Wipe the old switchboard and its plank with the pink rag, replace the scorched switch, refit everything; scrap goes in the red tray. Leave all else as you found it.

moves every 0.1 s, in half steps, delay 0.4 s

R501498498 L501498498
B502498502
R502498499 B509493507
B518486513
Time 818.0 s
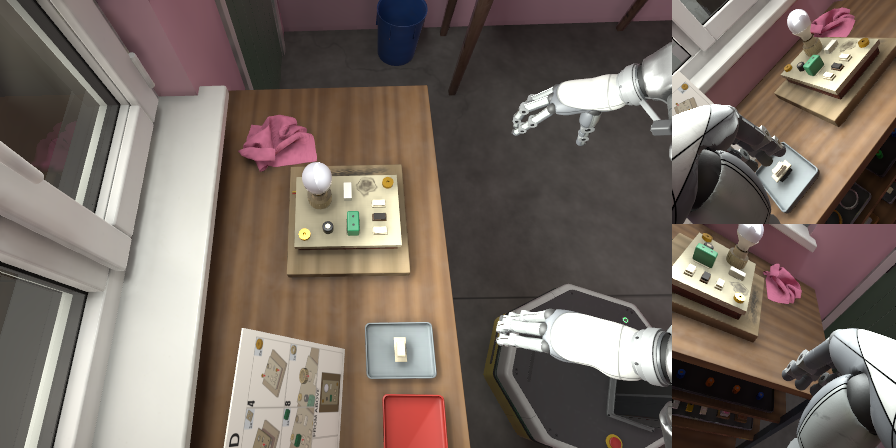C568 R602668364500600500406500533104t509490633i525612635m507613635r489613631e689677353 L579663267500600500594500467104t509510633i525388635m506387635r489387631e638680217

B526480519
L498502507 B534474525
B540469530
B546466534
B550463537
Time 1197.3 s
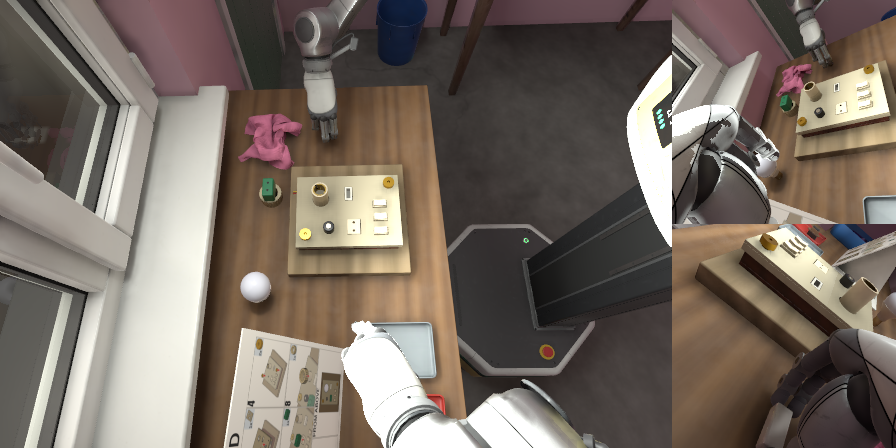C568 R491710401500600501506501400035t515526634i525577635m506577635r489544568e548602440 L513645255500600500551500414074t509510633i516388634m506453580r489457571e581542190

Rt501524493r500501497
Rt501516496i498491498m500491498r500501497
Rt501516497r500501497
Rt501516497
R503498497t501517496r500501499
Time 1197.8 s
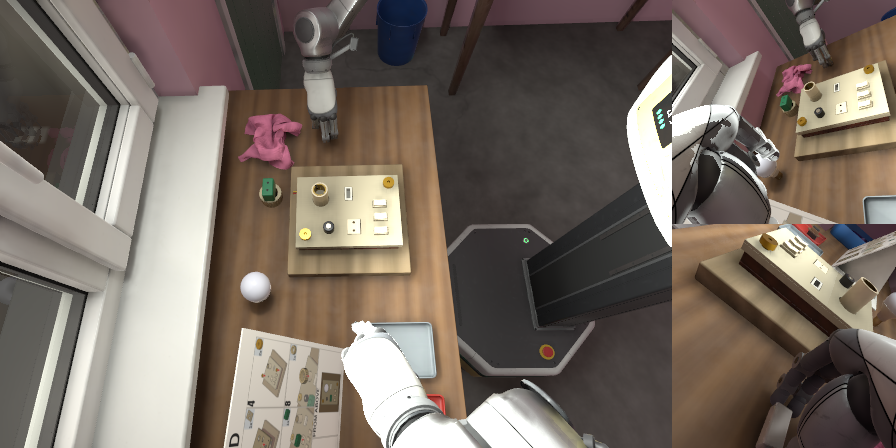C568 R491710401500600501506501400034t515526634i526577635m507577635r489544564e548602440 L513645255500600500551500414074t509510633i516388634m506453580r489457571e581542190

Rt501517496i499491499
R502498499t501518496r500501500
Rt501517496
Rt501517495
Rt501517496
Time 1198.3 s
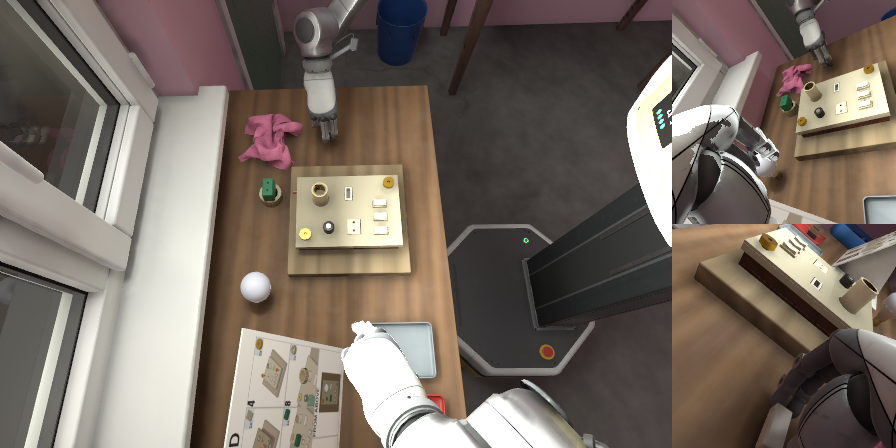C568 R491710400500600501506501400035t514525634i525576635m507576635r489546560e548602440 L513645255500600500551500414074t509510633i516388634m506453580r489457571e581542190

Rt501517496
R504484499t500517496
R505446494t500517496
R507418481t500517496
R514426446t501519495m499491497
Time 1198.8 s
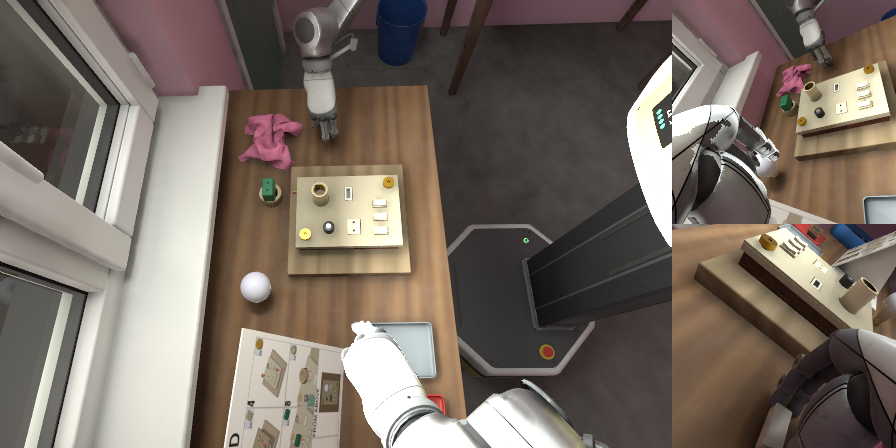C568 R491710400500600501506501400035t514525634i526576636m507576635r489547560e548602440 L513645255500600500551500414074t509510633i516388634m506453580r489457571e581542190

R521450415499502498500t501522494i499489497m499490496
R523468402499504498500t501525493i499488497m499488496
R525474399t501525493
R527476399498502501500t501525493e475476464
R527474399498502501500t501525493e471474458
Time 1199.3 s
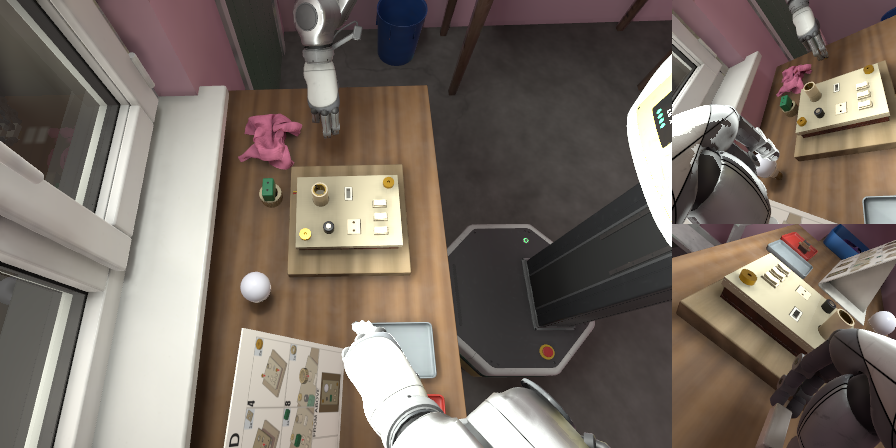C568 R493696392499600501506501400035t514525634i526576636m507576635r489547560e549591442 L513645255500600500551500414074t509510633i516388634m506453580r489457571e581542190

R527476399498502501500t501525493e473482458
R525486405500504500500t501525493e473494456 Le494504502
R522508419t501525493i498488497e473512458
R514522440498502501500t501525493e479526464 Le491496505
R511524472t501525493
